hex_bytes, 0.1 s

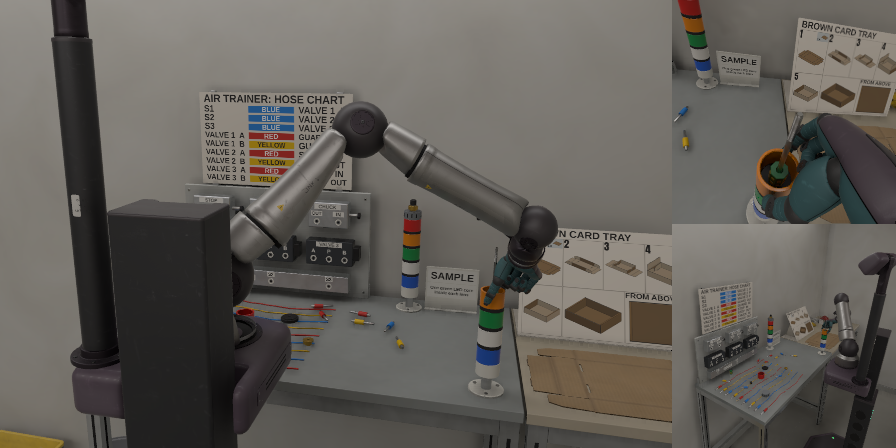R 334 420 1127, -35 91 25, 59 0 81, 33, tips 15 13 125, 15 78 126, 6 44 68, -10 41 61, -22 40 55. Base. Camera 641, 0 24 97, 100 -1 0

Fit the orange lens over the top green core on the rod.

8107F675A80F8027E77A07FF7D18008008368008007F381A80080080D8007F380D800800800
